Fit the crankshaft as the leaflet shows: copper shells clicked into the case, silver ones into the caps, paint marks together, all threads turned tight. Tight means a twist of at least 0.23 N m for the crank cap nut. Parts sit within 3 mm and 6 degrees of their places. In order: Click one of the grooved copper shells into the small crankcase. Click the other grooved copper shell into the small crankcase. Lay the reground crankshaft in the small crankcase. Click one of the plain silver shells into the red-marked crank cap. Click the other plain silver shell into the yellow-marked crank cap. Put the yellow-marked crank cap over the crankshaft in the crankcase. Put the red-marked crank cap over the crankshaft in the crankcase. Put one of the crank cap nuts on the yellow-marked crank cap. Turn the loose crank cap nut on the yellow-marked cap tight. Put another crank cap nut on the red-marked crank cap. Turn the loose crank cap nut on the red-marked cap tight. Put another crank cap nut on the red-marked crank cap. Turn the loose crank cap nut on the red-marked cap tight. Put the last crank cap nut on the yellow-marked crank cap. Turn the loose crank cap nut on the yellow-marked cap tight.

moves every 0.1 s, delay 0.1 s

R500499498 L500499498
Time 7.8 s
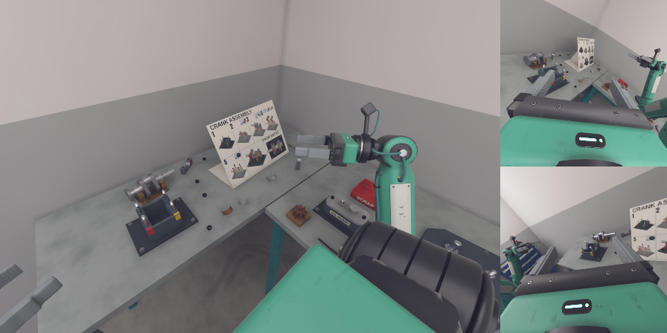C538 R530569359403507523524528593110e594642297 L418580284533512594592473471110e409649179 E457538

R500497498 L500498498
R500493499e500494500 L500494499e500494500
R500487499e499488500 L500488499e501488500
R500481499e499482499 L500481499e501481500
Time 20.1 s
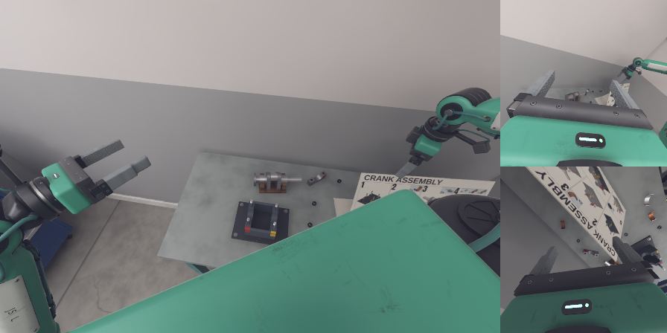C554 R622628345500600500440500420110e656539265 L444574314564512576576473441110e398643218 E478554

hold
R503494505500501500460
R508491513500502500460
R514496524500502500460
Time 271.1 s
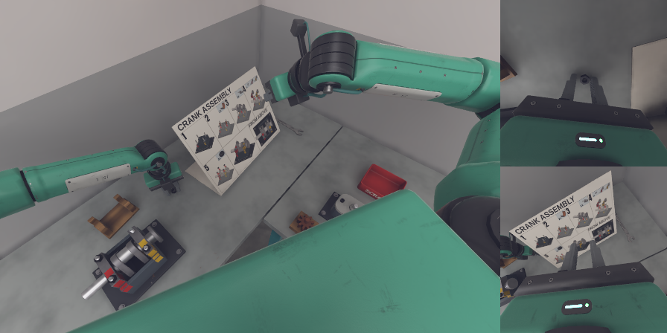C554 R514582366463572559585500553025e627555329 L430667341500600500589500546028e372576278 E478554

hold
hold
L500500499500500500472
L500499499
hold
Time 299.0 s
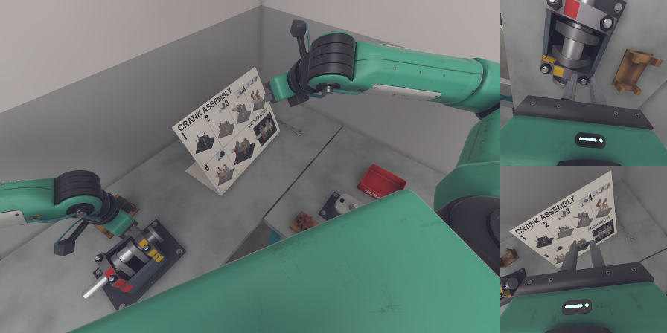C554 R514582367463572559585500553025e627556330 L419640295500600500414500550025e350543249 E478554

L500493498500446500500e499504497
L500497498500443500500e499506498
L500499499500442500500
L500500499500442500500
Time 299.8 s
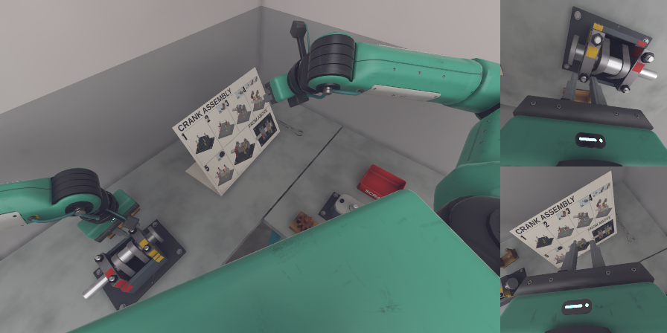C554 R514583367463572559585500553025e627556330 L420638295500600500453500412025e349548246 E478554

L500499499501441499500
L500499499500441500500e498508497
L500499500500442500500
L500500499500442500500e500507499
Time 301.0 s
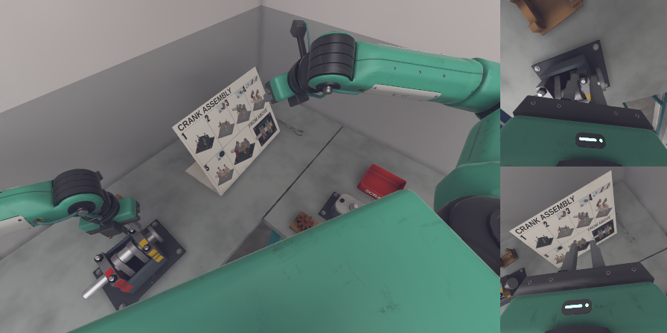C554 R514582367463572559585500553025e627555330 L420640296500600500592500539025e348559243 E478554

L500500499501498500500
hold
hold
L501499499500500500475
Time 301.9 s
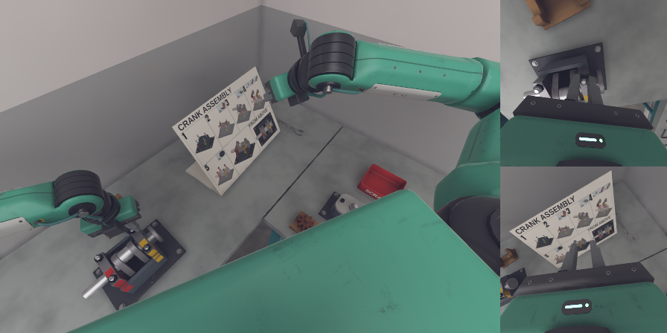C554 R514582367463572559585500553025e627555330 L420640295500600501590500544016e348559242 E478554

L501499499500547500500
L501499499500558500500e501492504
L501499499500561500500
L501499499500561501500e501488506
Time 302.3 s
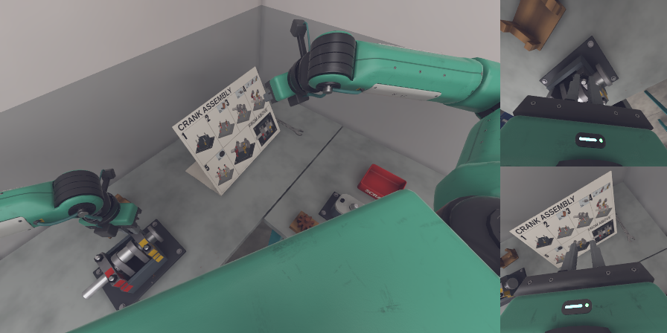C554 R514582367463572559585500553025e627556330 L420640296500600501600500491016e348558243 E478554

L501499499500561501500
L501499499500561501500
L501499499500562500500e501492505
L501499499500561500500
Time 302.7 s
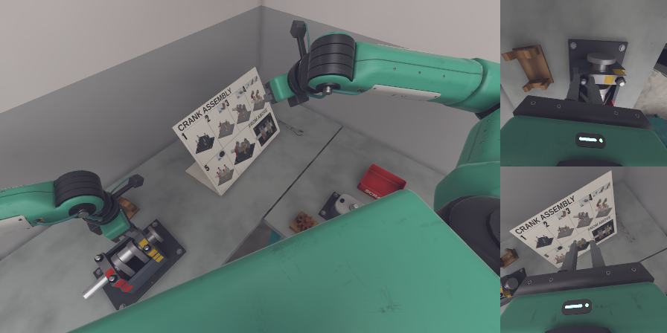C554 R514582367463572559585500553025e627556330 L420640295500600500557500418016e348554244 E478554

L501499499500561500500e502490505
L501499499500561501500
L501499499500561501500e502489506
L501499499500561500500
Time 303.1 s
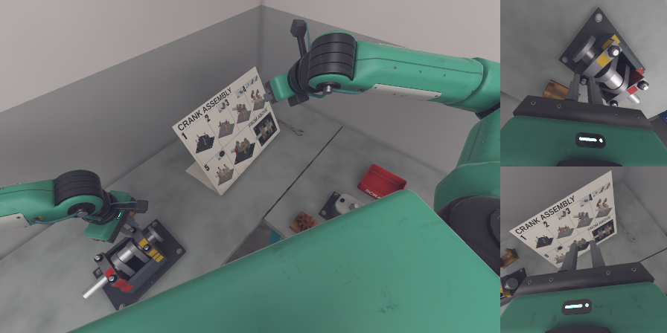C554 R514582367463572559585500553025e627555330 L420640296500600500474500404016e349550246 E478554

L501499499500561500500
L501499499500561500500e503489506
L500499499500561501500
L500499499500561501500
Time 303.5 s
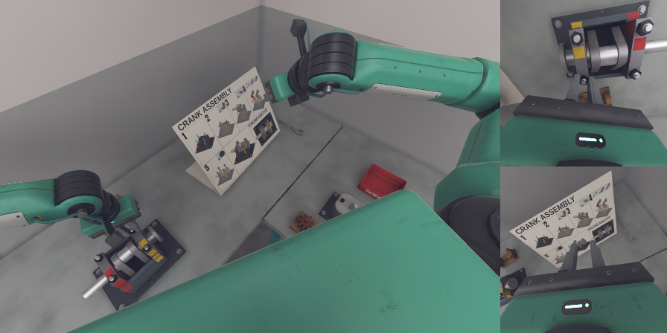C554 R514582367463572559585500553025e627555330 L420640296500600500409501459016e350546248 E478554

L500499499500559501500
L500499499500549501500e503491506
L500499499500534501500
L500499499500519501500
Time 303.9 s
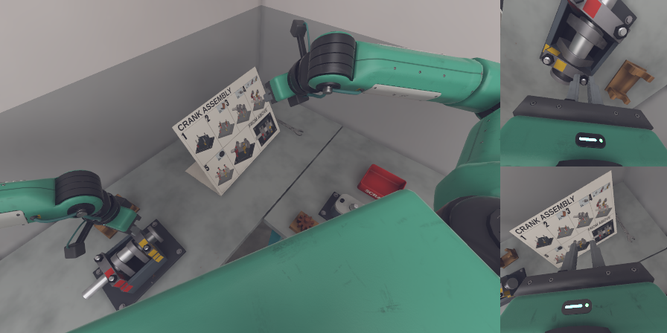C554 R514582367463572559585500553025e627556330 L420640295500600500407500537016e351543249 E478554

hold
hold
hold
L500499499501501500510
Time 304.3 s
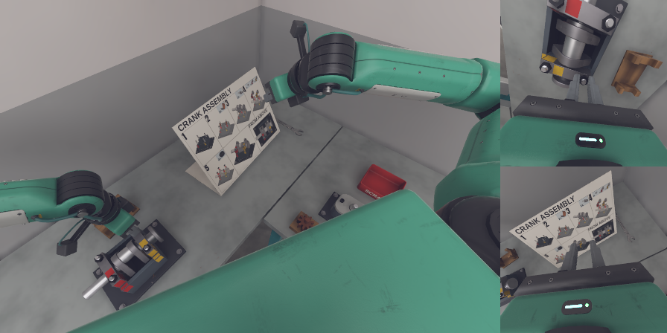C554 R514582367463572559585500553025e627556330 L420641295500600500414500551016e351542250 E478554

L500499499501501500509
L500497499
L500494499500500500500
L500487498
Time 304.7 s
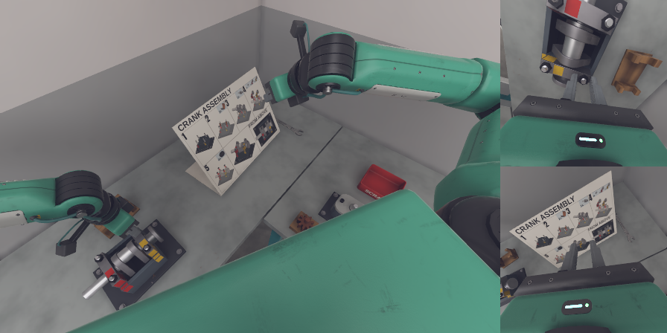C554 R514582367463572559585500553025e627556330 L420640296500600501414500552025e351542250 E478554

L500478498
L500467499
L500458499e500477489
L501453499e500474487
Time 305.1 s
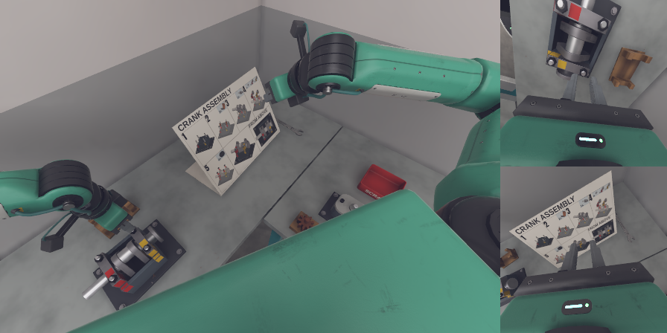C554 R514582367463572559585500553025e627556330 L420630295500600501414500551025e350538247 E478554

L501452499e501476487
L501461499
L500474499
L499488499
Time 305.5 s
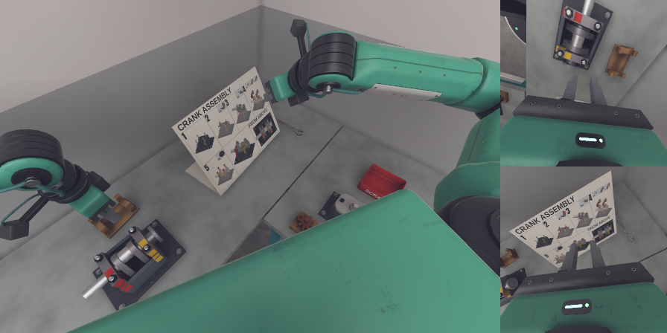C554 R514582367463572559585500553025e627555330 L420612295500600501414500551025e350528241 E478554

L499496499
L500499499
hold
L501499498500501500500
hold
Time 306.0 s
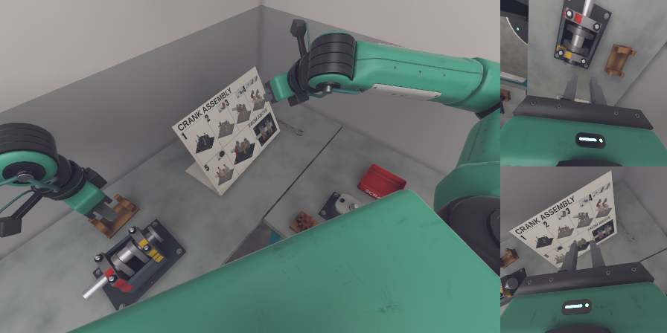C554 R514582367463572559585500553025e627555330 L420610295500600500414500551025e350527240 E478554

L500500499
hold
hold
hold
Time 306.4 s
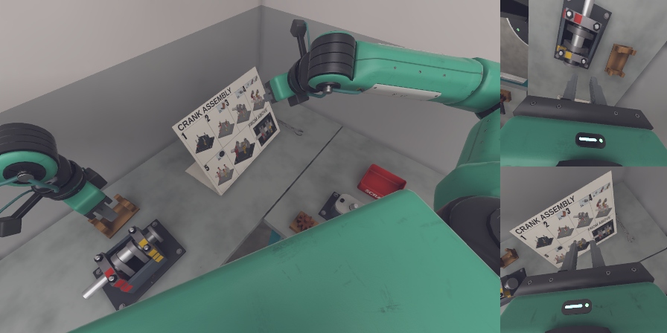C554 R514582367463572559585500553025e627555330 L420610295500600500415500552025e350527240 E478554

L500500499
hold
hold
hold
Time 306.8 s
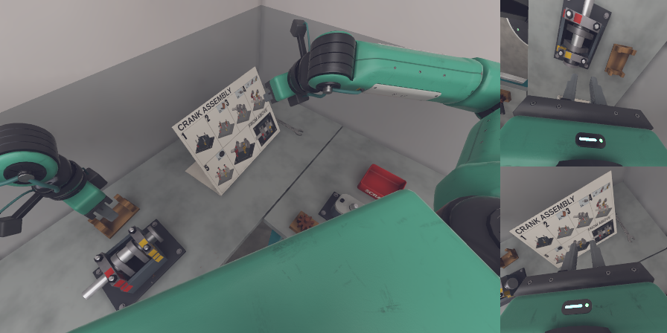C554 R514582367463572559585500553025e627555330 L420610295500600500415500552025e350527240 E478554

hold
hold
hold
hold
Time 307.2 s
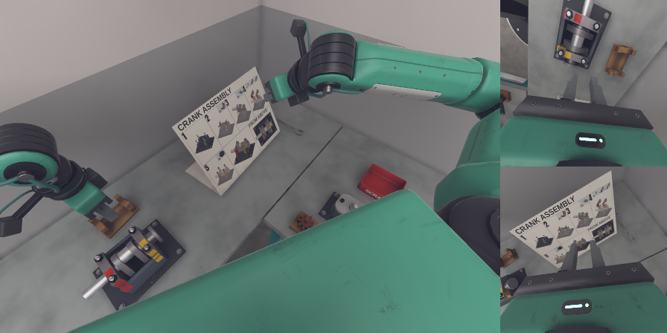C554 R514582367463572559585500553025e627555330 L420610295500600500415500552025e350527240 E478554

done
